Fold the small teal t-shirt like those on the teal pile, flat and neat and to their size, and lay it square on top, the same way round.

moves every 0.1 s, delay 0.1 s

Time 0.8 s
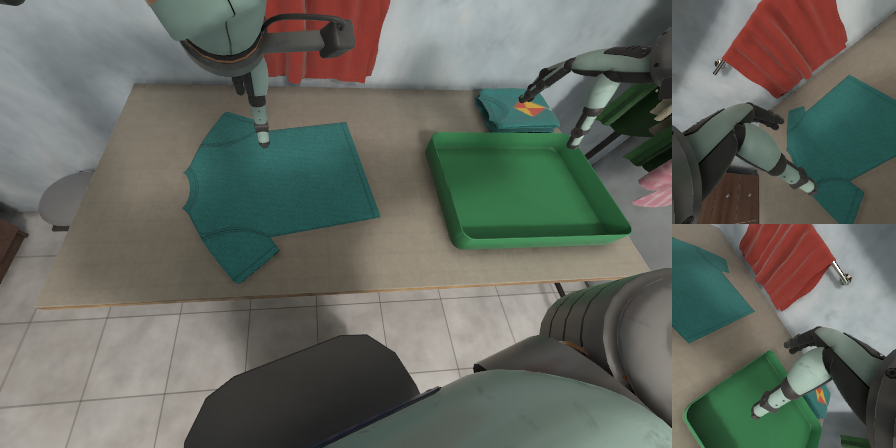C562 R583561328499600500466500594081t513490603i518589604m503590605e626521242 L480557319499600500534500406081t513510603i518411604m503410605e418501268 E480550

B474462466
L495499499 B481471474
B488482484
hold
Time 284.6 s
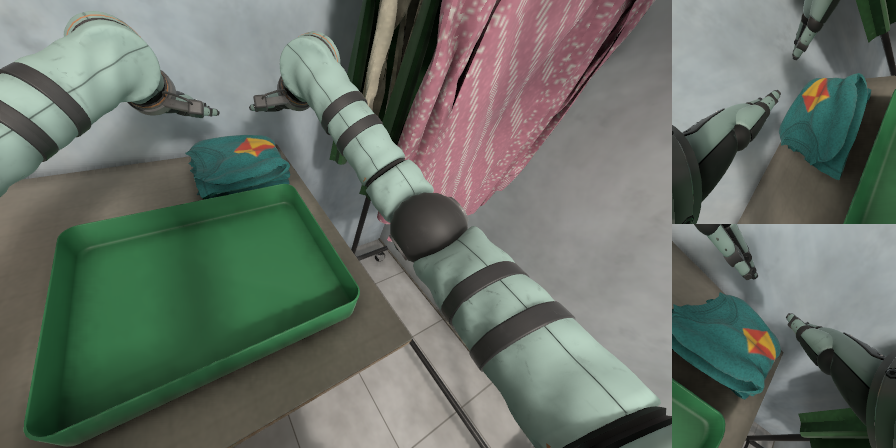C545 R480571383495599509453490588026t549586563i523620582m503628586e538555305 L443571365500600510504510401025t547413563i523379581m504371586e425545267 E479524

R505500491496500498500 L505500489496500500500
R506501489495500497500 L507501488495500500500
R507503489494500497500 L506503488494500500500
R507504489494499497500 L506504487493500499500
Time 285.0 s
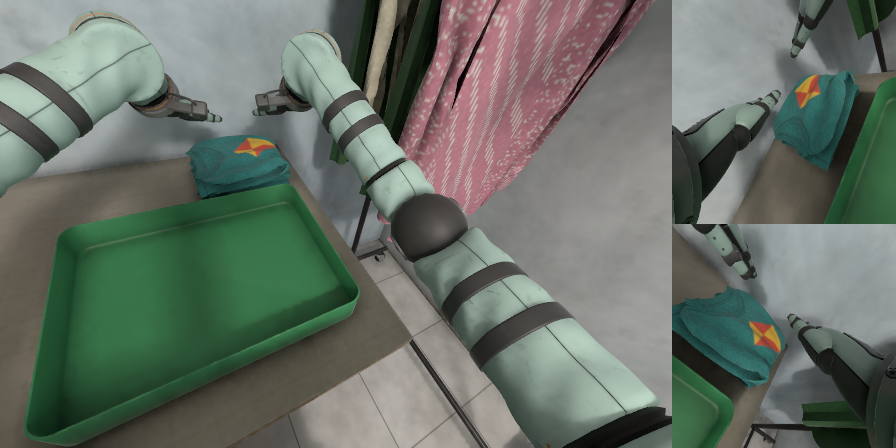C545 R482572379499600502453498588025t547587562i523621581m503628586e538556305 L445572362499600503504503400025t547413563i523379581m504371586e425545267 E479524

R507506489494500497500 L506506487493500499500
R506507489495500497500 L506507488494500500500
R506509489495500497500 L506509488494500500500
R506510490495500497500 L506511489494500500500
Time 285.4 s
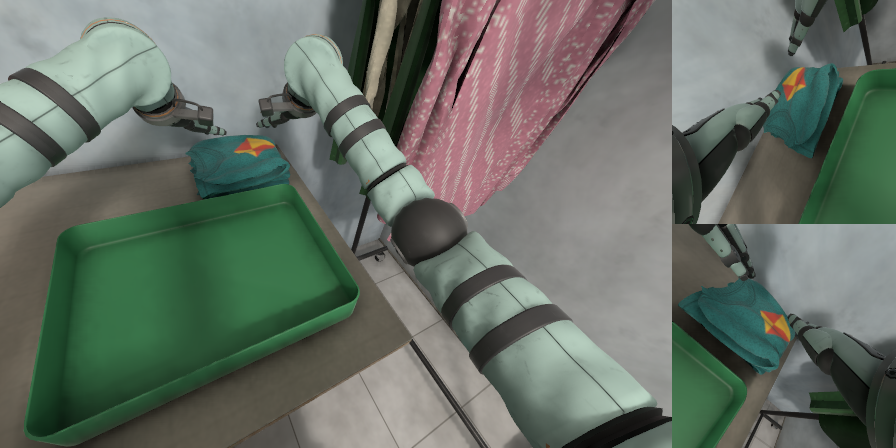C545 R485577375504600493453508588025t547587562i523621581m503628586e539558305 L448576356500600492504492400025t547413563i523379581m504371586e425546267 E479524

R504511492496500497500 L505512491495500500500
R504513493496500498500 L504513492497500499500
R503514494497500499500 L502513494498500499500
R502514496 L501513496498500500500
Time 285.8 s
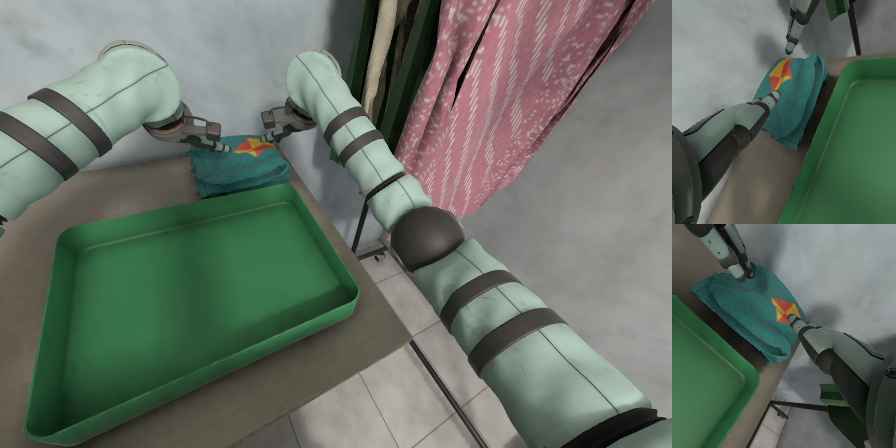C545 R486583372507599487453515587025t547587562i523621581m503628586e540562305 L450583353501599486504486401025t547413563i523379581m504371586e425549267 E479524

R501515497499500499500 L501515497
R501517498 L501517498
R500517498 L499518499
R500518499 L499518499
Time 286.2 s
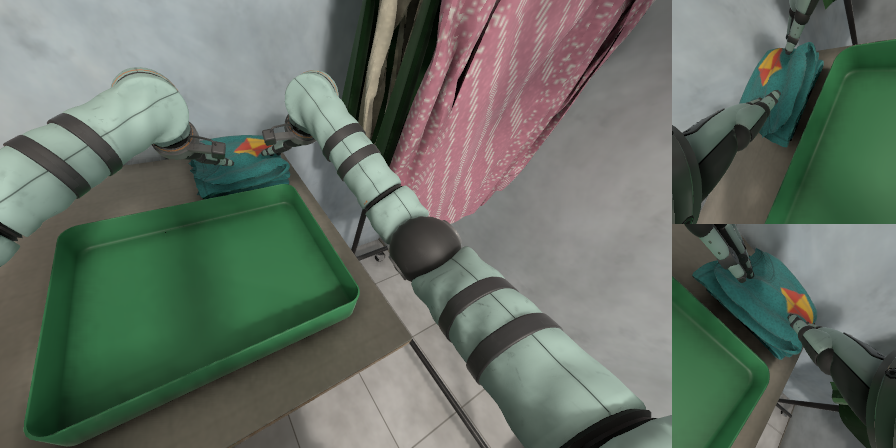C545 R487591372508599486453516587025t547587562i523621581m503628586e540566304 L450591353501599485504485401025t547413563i523379581m504371586e425554267 E479524

R500516500 L499517500
R500514500 L499514501
R500512499 L499512501
R500511500 L498511501
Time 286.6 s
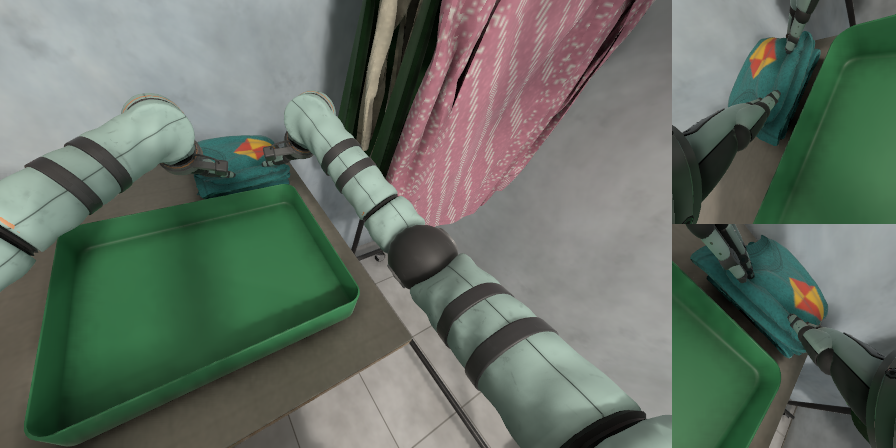C545 R486597373507599487453515587026t547587562i523621581m503630584e540568304 L449598355501599486504486401026t547413563i523379581m504370585e426557267 E479524

R500510500m501499502 L498509500
Ri499499501 L498507501
R500507501i499498502m501496505 Lm499503504
Lm499504505
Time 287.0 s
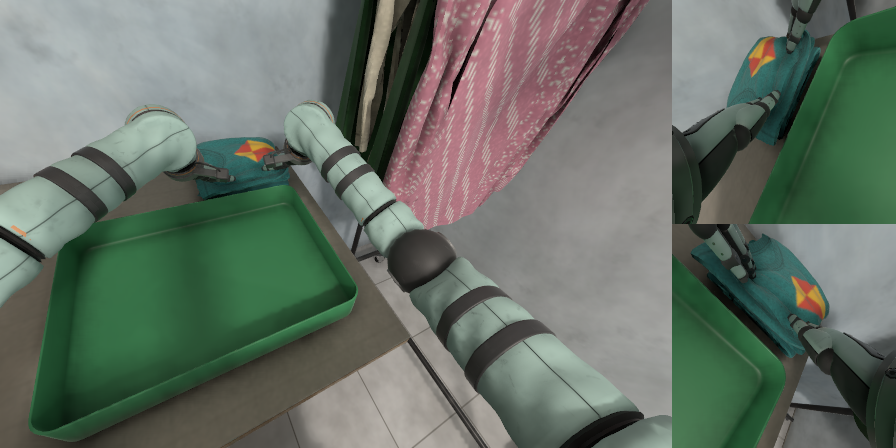C545 R485599375506599489453512587028t547587562i523622580m503633581e540570305 L448599356500599488504488401027t547413563i523379580m504368582e426559269 E479524

Rm502495506 Li499502502m499505506
Ri499497502m502493508 Lm499506506
R501502500i499497503m502492509 L499501500m498507507
R500498501m502492509 L498496500
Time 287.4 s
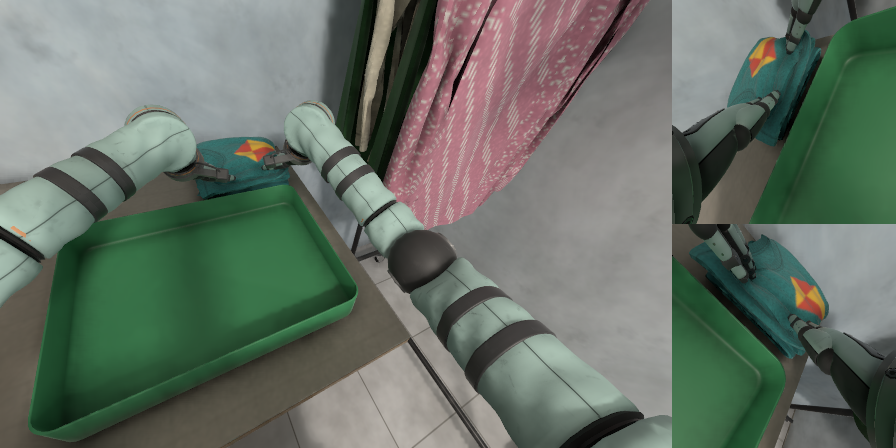C545 R485599375506599490453512588026t547587562i522621580m503632582e540570305 L448599356500599489504489401026t547413563i523379581m504369583e426558268 E479524

R500494500497500499500m502492509 L498491500497500500500m498507508
R500490499m502492508 L499486500e505487503
R501487499499500499500m502494507 L501483500500499500500e504487503
R502485497500500500500i500501500 L502483499502499500500
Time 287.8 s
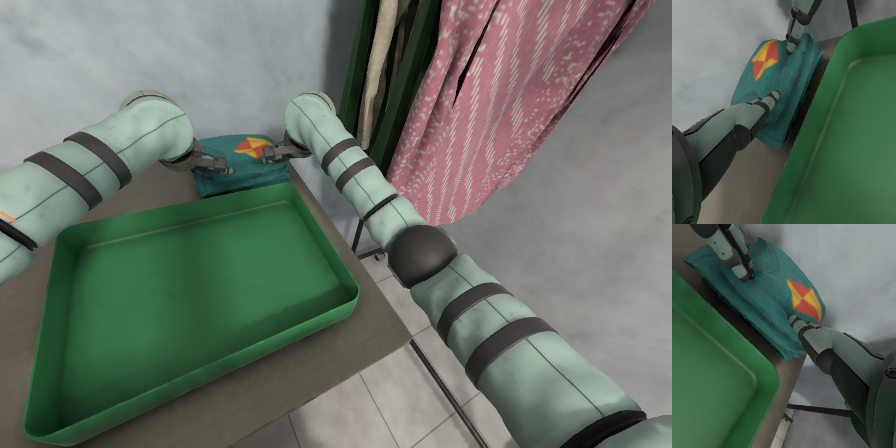C545 R486595374506599489453513588022t547587562i522619583m505625589e540567303 L449594356500599488504488401023t547413563i522380582m503375590e426553267 E479524

R503485496502500501500i501502499m500498502 L505485498503500500500i500499499m500498498
R503487497504500502500m499503497 L507487499504500500500m501496496
R503490497505500503500m499505495 L508490500506500500500m501496496
R503492497505499503500m499505495 L509493501506500500500
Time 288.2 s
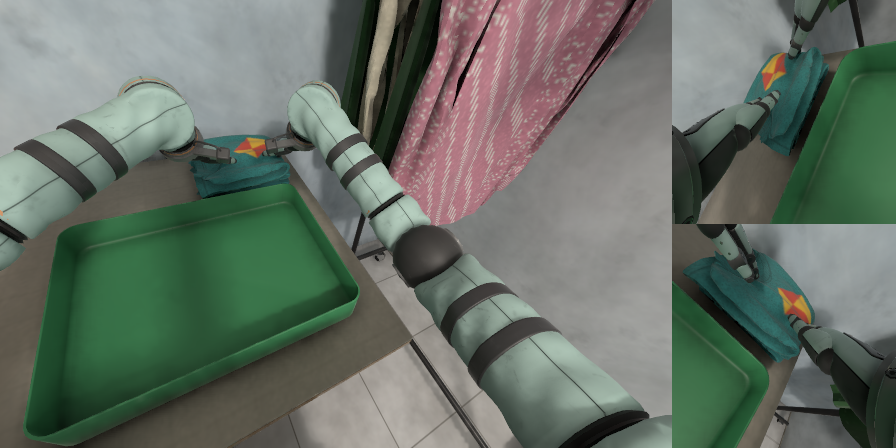C545 R486590374503600495453506588024t547587562i523621582m504626589e543569304 L451589357500600494504494400024t547413563i522380581m503372587e425553267 E479524

R504494497505500503500 L509495501506500500500
R504495497505500503500m499501498 L508496500506500500500
R503497497503500502500 L505497498504500500500
hold
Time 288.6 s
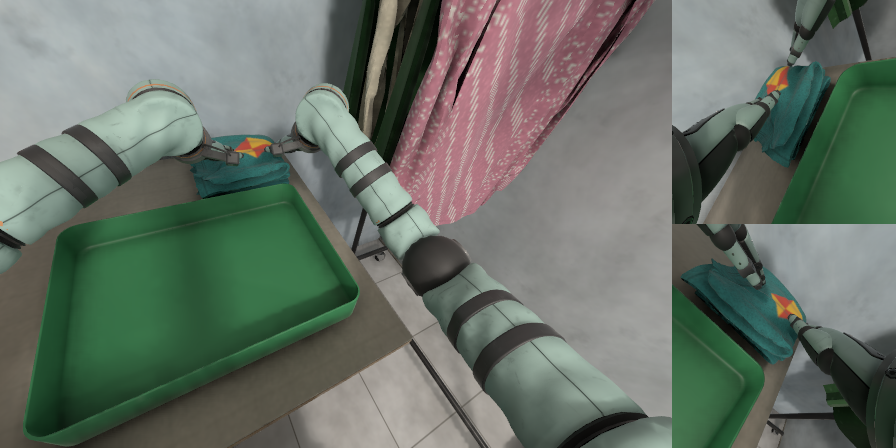C545 R488588373499600501453498588025t547587562i523621582m504628586e547573303 L454588358500600502504502400025t547413563i522379581m503372586e423554266 E479524

hold
hold
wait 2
L500500499
R500498498501500500500
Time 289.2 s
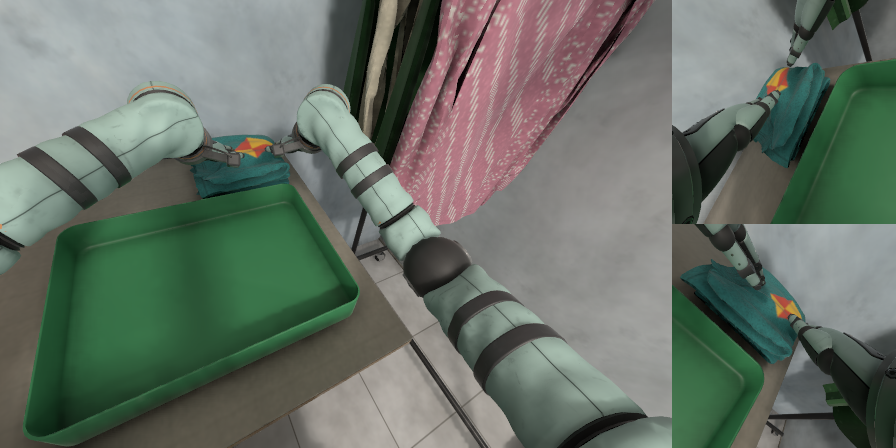C545 R488588373499600501453498588025t547587562i523621582m503629585e547573303 L455588358500600502504502400025t547413563i522379581m503372586e423554266 E479524

hold
hold
L500498498 B501500500
B509501500
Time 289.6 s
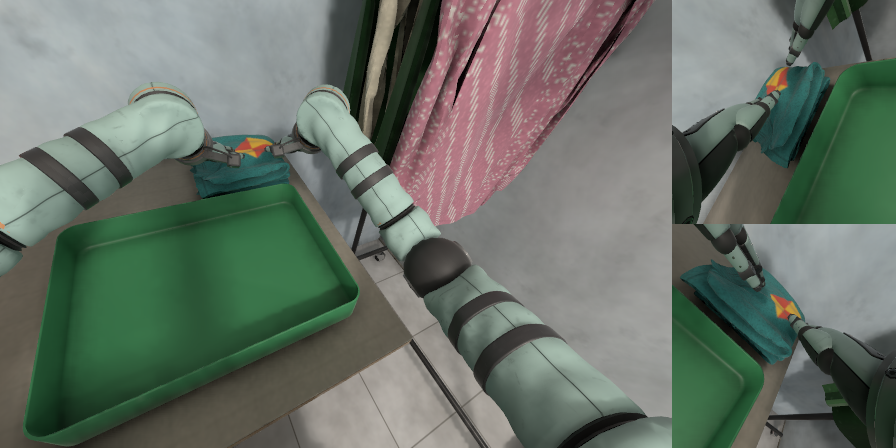C545 R488588373499600502453498588025t547587562i523621582m503629585e548573303 L455588358500600502504502400025t547413563i522379581m503372586e424554267 E479524

R500499499 B521502500
B531503500
B533503501
B527502501
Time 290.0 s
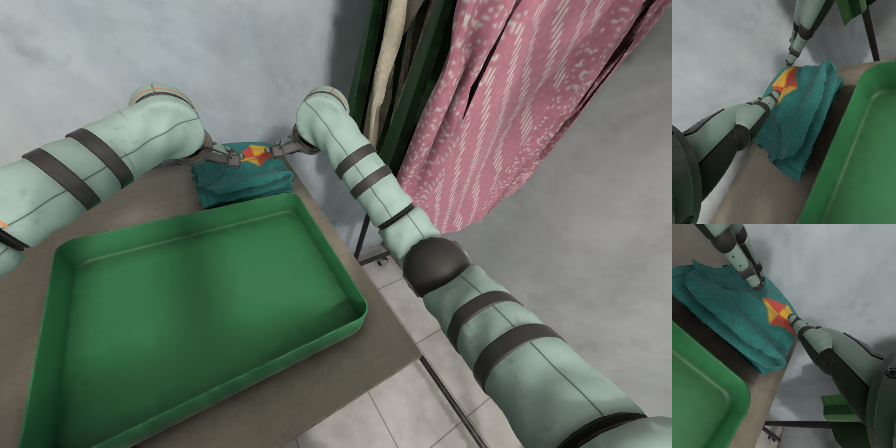C545 R488589374499600502453498588025t547587562i523621582m503629585e547573303 L454589358500600502504502400025t547413563i522379581m503372586e424554266 E479524

B514501500
hold
hold
hold
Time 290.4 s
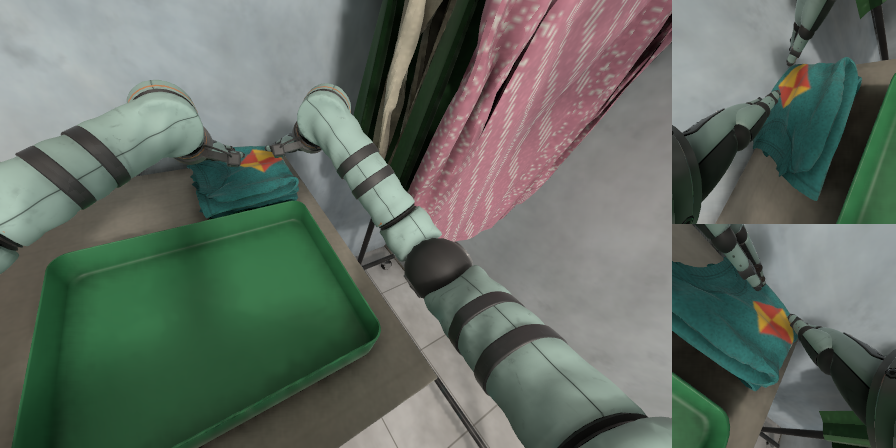C545 R488588373499600502453497588025t547587562i523621582m503629585e548573303 L455588358500600502504502400025t547413563i522379581m503372586e423554266 E479524

hold
hold
hold
hold
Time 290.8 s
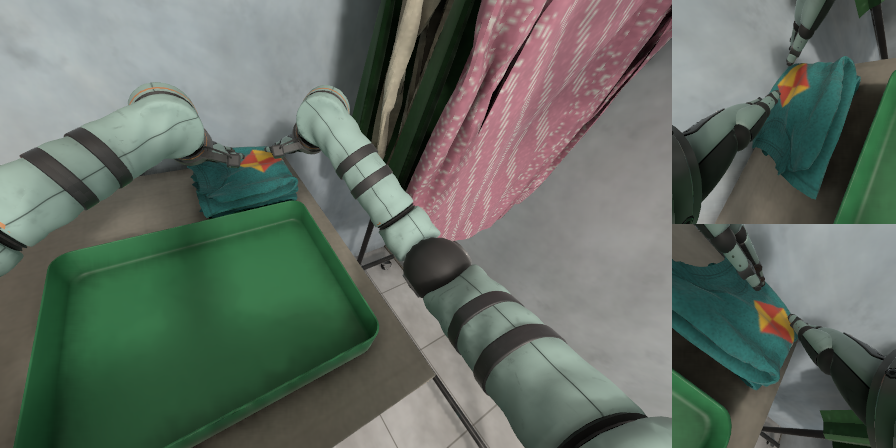C545 R488589373499600502453498588025t547587562i523621582m503629585e548573303 L455588358500600502504502400025t547413563i522379581m503372586e424554266 E479524

hold
hold
R500501499 L500502499
R499504499 L500505499
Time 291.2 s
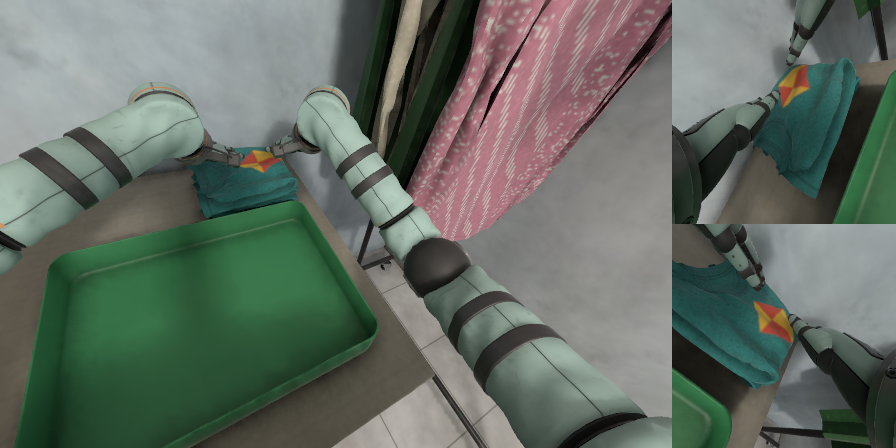C545 R488589374499600502453498588025t547587562i523621582m503629585e548573303 L454589358500600502504502400025t547413563i522379581m503372586e424554267 E479524

R499507498501500500500 L500507498501500500500
R499508498 L500508498
R499508499501500501500 L500509499501500500500
R499509499 L500510499501500500500
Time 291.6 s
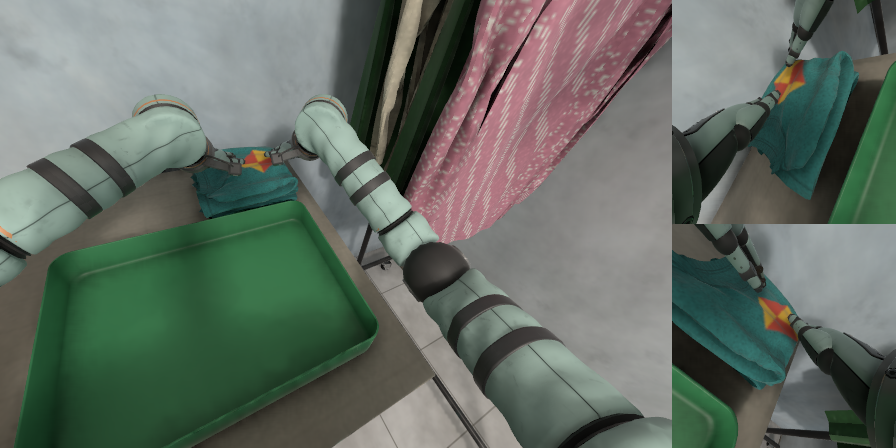C545 R487593374498600503453497588025t547587562i523621582m503629585e548576302 L455593358500600503504503400025t547413563i522379581m503372586e424557266 E479524

R499509499 L500510499501500500500
R499508499501500500500 L500509499501500500500
R500507498 L500507498501500500500
R500505498 L499505498
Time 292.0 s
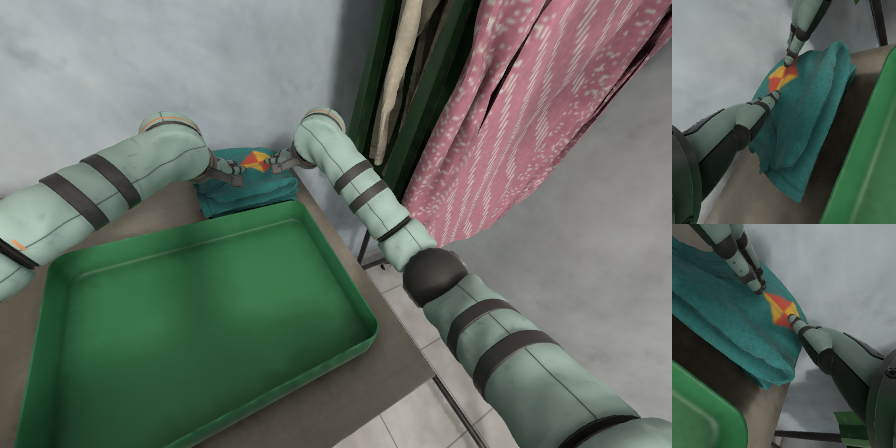C545 R487597374498600504453496588025t547587562i523621582m503629585e549578302 L455598359500600504504504400025t547413563i522379581m503372586e423559266 E479524

R500502499 L499502499
Ri500500499 L500500499
hold
Ri500500499
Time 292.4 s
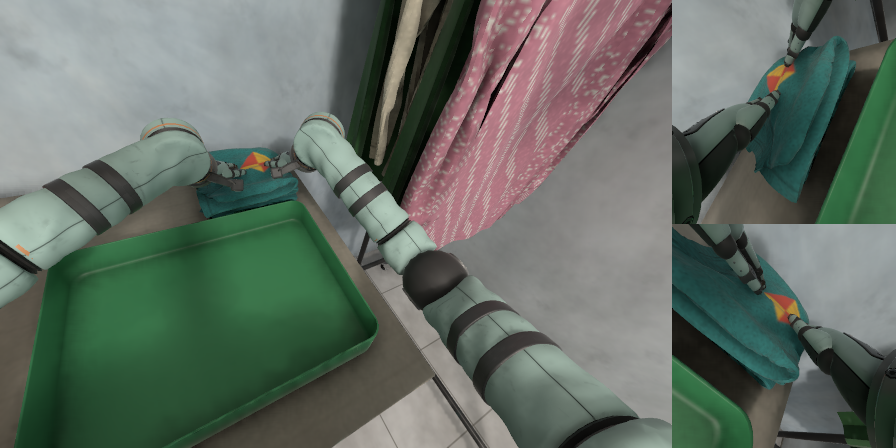C545 R487598374498600504453496588025t547587562i523620582m503629585e548578301 L454599359500600505504505400025t547413563i522379581m504372586e424560266 E479524

Ri500500499
Ri500500498
Ri500500498
R499499499i500500497
hold
Ri500502494
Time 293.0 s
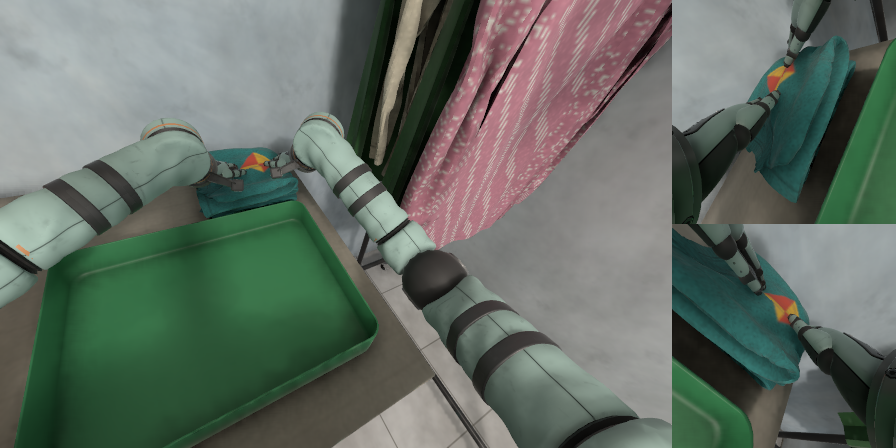C545 R486598374498600504453496588024t547587562i522618583m503629585e548578301 L454599359500600505504505400025t547413563i522379581m504372586e424560266 E479524

R501498498i500503494
Ri500503497
Ri500503499
Ri500500503
